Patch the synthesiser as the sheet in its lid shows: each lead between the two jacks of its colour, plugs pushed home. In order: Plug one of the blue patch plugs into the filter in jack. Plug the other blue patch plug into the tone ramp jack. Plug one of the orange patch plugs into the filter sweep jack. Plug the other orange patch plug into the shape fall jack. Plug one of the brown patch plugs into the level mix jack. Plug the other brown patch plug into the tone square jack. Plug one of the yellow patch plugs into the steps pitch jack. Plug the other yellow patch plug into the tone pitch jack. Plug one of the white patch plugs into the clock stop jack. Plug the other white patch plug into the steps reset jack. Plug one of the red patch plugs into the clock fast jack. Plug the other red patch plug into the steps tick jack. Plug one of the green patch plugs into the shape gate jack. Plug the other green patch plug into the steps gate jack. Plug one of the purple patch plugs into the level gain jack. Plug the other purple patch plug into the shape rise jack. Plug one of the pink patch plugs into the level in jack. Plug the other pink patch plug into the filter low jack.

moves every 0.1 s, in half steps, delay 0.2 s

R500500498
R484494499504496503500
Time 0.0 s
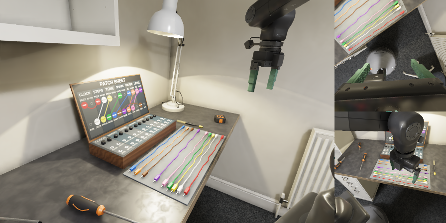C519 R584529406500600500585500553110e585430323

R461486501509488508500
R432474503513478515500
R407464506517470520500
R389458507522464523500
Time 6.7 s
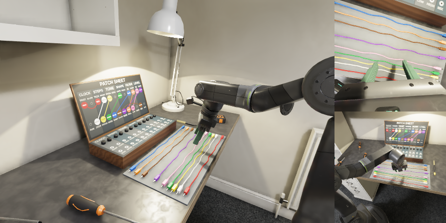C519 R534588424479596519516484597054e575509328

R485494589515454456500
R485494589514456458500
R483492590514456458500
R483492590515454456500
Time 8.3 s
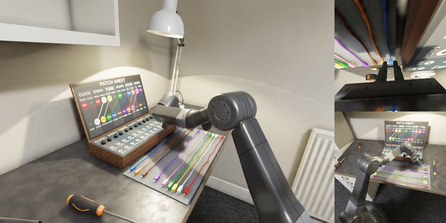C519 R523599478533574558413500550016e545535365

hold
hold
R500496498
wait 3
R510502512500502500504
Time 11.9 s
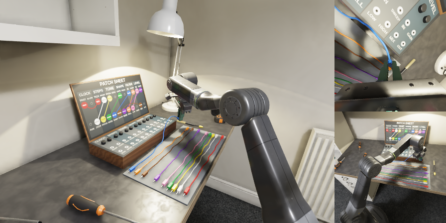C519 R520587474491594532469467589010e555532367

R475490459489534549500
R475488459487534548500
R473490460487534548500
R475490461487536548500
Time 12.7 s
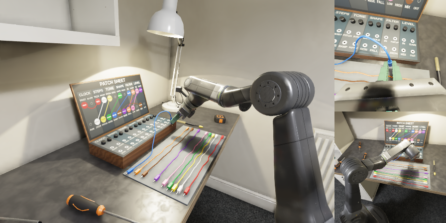C519 R509584457444576533537488592010e567518350

R406506545
R420506544
R445504532502500502500
R473498515
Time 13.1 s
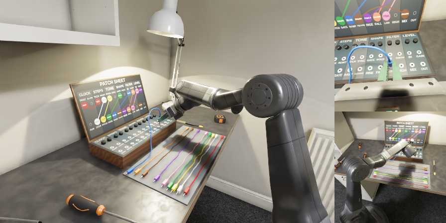C519 R491584461436567537550500587010e561522355

hold
R500496498
hold
hold
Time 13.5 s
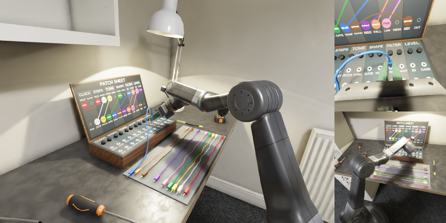C519 R484585466435566537550500587010e556526359

R500506500500500498500
R500512500
R500516500
R502514498
R502510498
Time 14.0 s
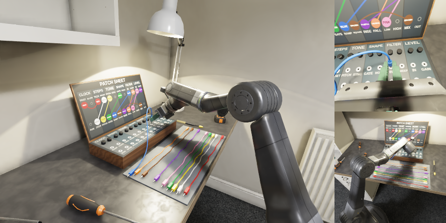C519 R483586466436567537550500587010e556526359

hold
R500504498498500498500
hold
hold
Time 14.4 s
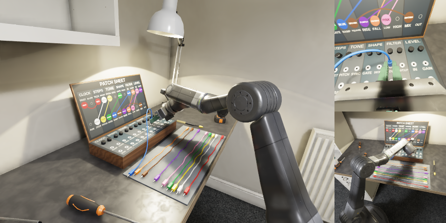C519 R484588466435566538550500587010e556526360

R500516500498500498500
R500528500497500495500
R500530500
R500532500497500495500
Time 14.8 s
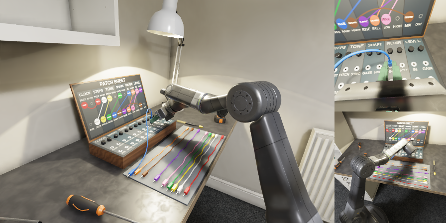C519 R483589466436567537550500587010e555527360

R500526500
hold
hold
R500514500497500495500
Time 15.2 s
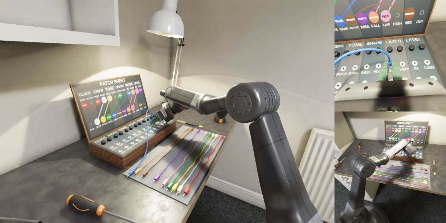C519 R483591466436567537550500587010e555527361

R500504500498500498510
R500502500498500498507
hold
R500500500500500498500
hold
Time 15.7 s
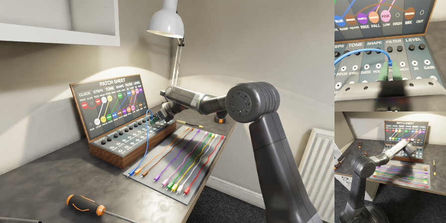C519 R483590466436567537550500587010e555527360

hold
R505494495
R519480487
R537460477
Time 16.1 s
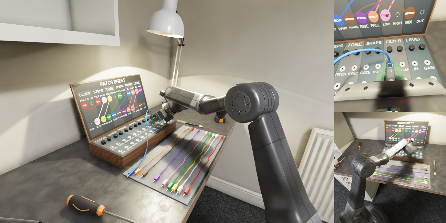C519 R483591466436568537550499587017e555527360

R553440457494506497500
R556436442485512495500
R532458431471522490500
R503492429458532486500
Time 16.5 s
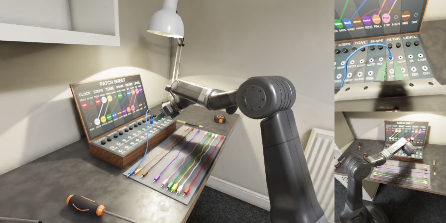C519 R492582460438570537552501585017e560522354

R483510428452536485500
R482510427452538485500
R482510427452538485500
R482510427452536485500
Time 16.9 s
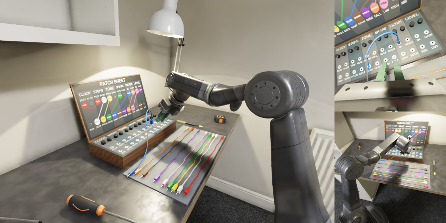C519 R493580445453584526571519568017e560518346

R480510427452536485500
R480508425452538485500
R480506425452538487500
R480504425452536487500
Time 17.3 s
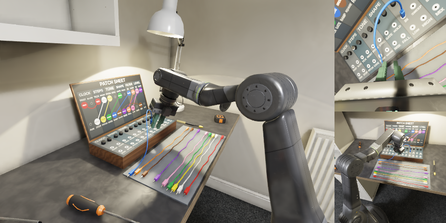C519 R488582430468595506589528537017e555519346

R478506424452536487500
R478506426452538485500
R480508427450538484500
R479516431452536487500
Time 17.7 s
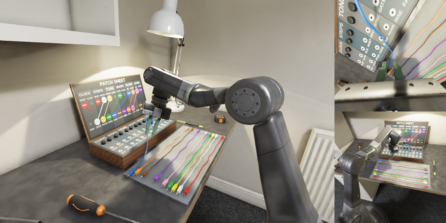C519 R484583414476595480597525501017e550522347

R481536439454536487500
R485556450456534487500
R492562470465526491500
R499552485479516494500
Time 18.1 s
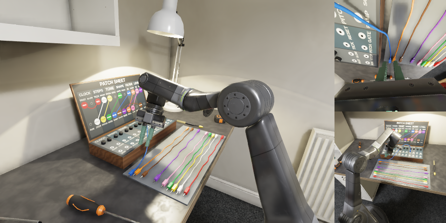C519 R479589400478586455595508469017e546525350

R501530494490508498500
R500510498
R500500500500500500500
hold
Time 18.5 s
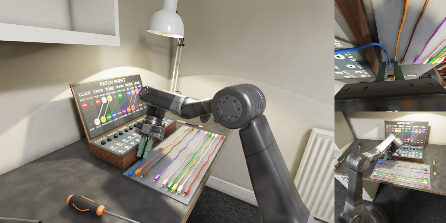C519 R479598397475580445591500459017e544528354

hold
R498512491495502503500
R491526482489504506500
R487530473489504506500
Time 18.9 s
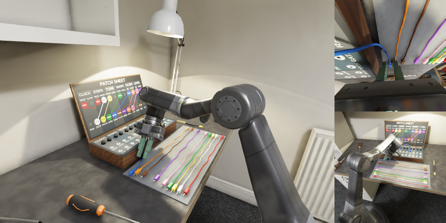C519 R478598397475580445591500459017e544528354

R484520466491502506500
R481508460
R482502458
R482500458
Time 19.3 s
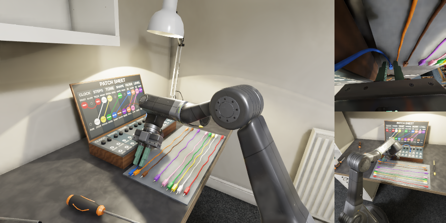C519 R475604391471574440590500457017e543529354

R484500464
R490500478
hold
hold
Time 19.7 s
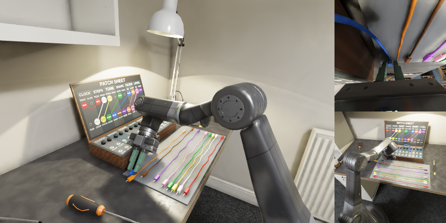C519 R472604383471574440590500457017e542527350

R500500498
R500500498500500500483
hold
hold
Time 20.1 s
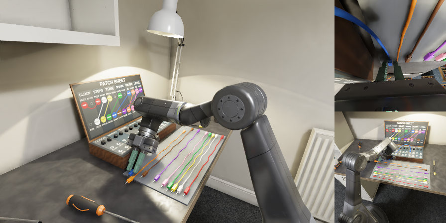C519 R471604383471574440590500457017e542526349

hold
hold
hold
hold
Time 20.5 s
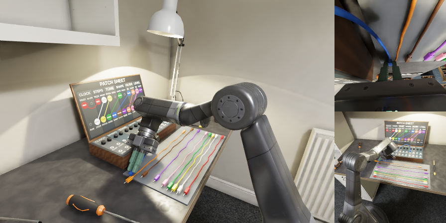C519 R471604383471574439590500457010e542526349

hold
R502488502511494504500
R503472507521484508500
R504456511533476510500
R505448517542470512500
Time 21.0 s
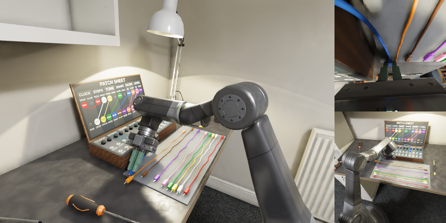C519 R471602383471576442591504460010e543526349

R504440519548468513500
R502438519548466515500
R502438519548466515500
R502440519550466514500
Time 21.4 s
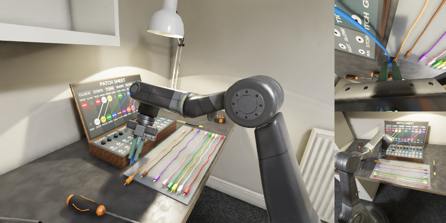C519 R472591387474589462597521485010e546521341

R502438521550466514500
R500436520548466515500
R500436520548466515500
R502440521548466515500
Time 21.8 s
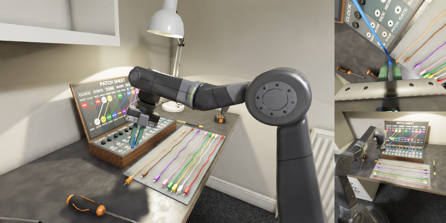C519 R472578392471595488593531519010e552515332

R509454528550466516500
R519472540550466516500
R532502557548466515500
R543530572548466515500
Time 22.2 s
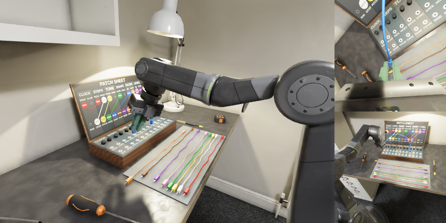C519 R473568397460591513580528553010e561511324

R551552581548466515500
R550562587548468513500
R523562590540474512500
R488552585531480508500
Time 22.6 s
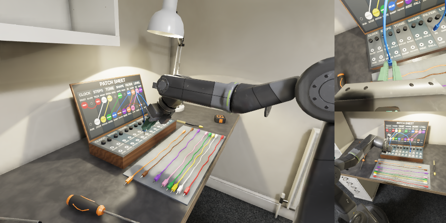C519 R482575413444577531561513578010e569509322

R465534565517488505500
R458516537
R473502515502500500500
hold
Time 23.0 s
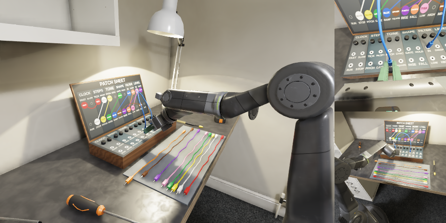C519 R479585429436568536550501587010e564512332

R500498498
hold
hold
hold
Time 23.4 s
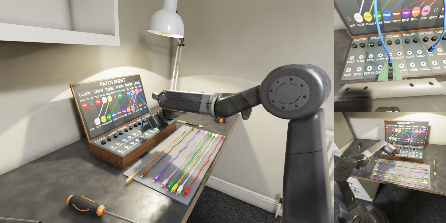C519 R476585430436568537550500586010e561513334

hold
hold
hold
R500506498
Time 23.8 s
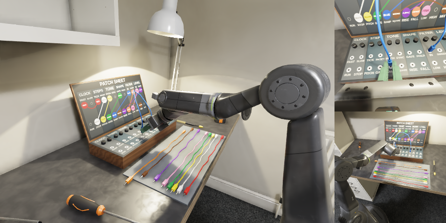C519 R476585430436568537550500586010e561513334

R500514498
R500518498
R502514498
R500510498
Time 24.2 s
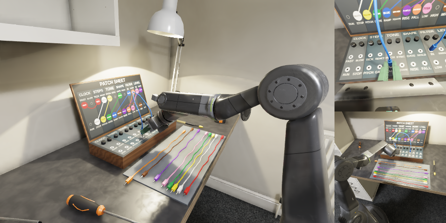C519 R476587430436568537550500586010e561514335

hold
hold
hold
R500512500498500498500
R500524500497498495500
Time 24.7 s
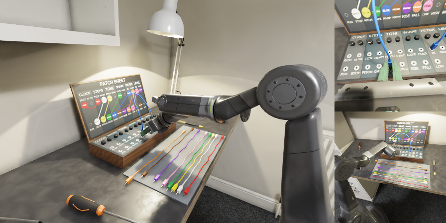C519 R476589430436567537550500586010e560514335

R498530500
R498532500497500495500
R498528500
hold
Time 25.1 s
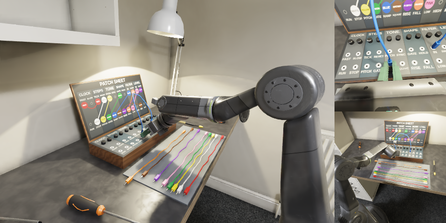C519 R476590430436567537550500587010e560514336

hold
R500514500497500495500
R500504500498500498510
R500500498498500498507
hold
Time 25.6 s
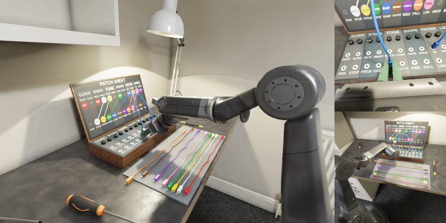C519 R476590430436567537550500587010e560514336

R500500500500500500500
R504496499
R521480488
R537462477498502500500
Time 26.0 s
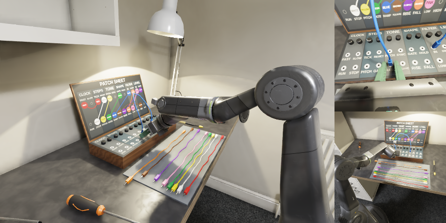C519 R476591430436568537550500587020e560514336

R544452462487510495500
R538460450471520492500
R520480449460530488500
R503500454452534487500
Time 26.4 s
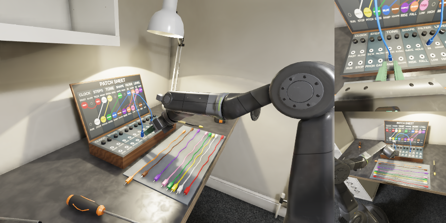C519 R482584425438570536553503585017e565511330

R492508456450536486500
R493508454450536486500
R493508454452536487500
R493506454452536487500
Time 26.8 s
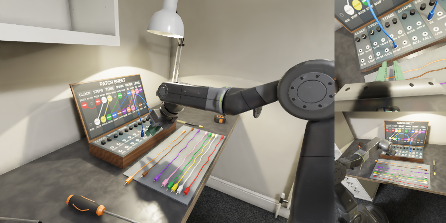C519 R484583415452585524572522566017e565511328

R493504454449536488500
R493504454449536488500
R491504451450536486500
R489502451452534487500
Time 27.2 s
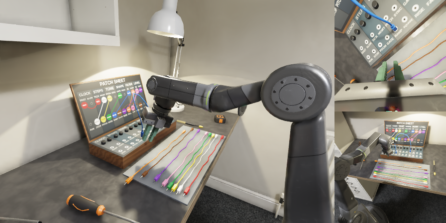C519 R482584406465594502588532534017e559513332

R489502451451534489500
R491500451449536488500
R491504453450536486500
R490512457452536487500
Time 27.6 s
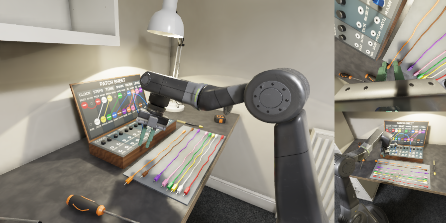C519 R480585395471593477596529498017e554516336

R489534461451534489500
R492552468455532489500
R496560481465526491500
R500552490476518495500
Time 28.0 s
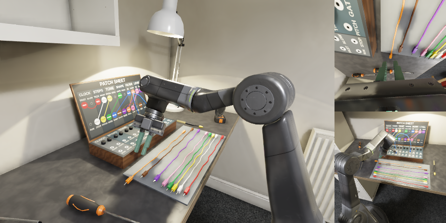C519 R478589386471583452593513465017e550519342

R501532496488508498500
hold
hold
hold
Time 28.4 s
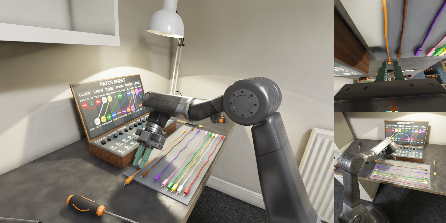C519 R477599384467574441587500451017e548523347

R491496484509500498503
R481498470516500493500
R477504463516498491500
R478514467511500494500
R483524472507500497500
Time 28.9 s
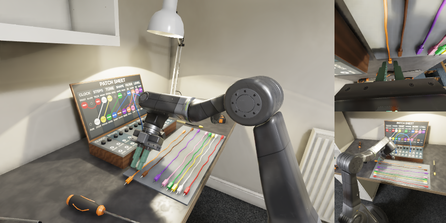C519 R475599381469578445587501451020e548521343

R490530478
R496520487
R501506496
hold
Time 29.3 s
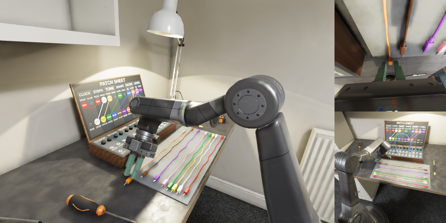C519 R471604375472582450588500452020e546521340

R502498500500500500480
hold
hold
hold
